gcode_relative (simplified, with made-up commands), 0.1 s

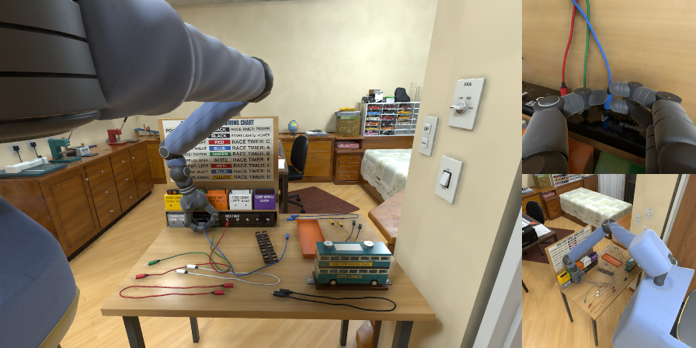R 797 -220 22, 6 -28 -96, 4 96 -28, 2, tips 0 -14 159, 15 9 160, -15 12 161. Base. Camera -122 -425 556, 95 -4 -31, -5 -100 -2

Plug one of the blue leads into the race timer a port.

G91 G1 X3.0 Y-0.2 Z0.2 A0.0 B0.0 C0.0 S0.0
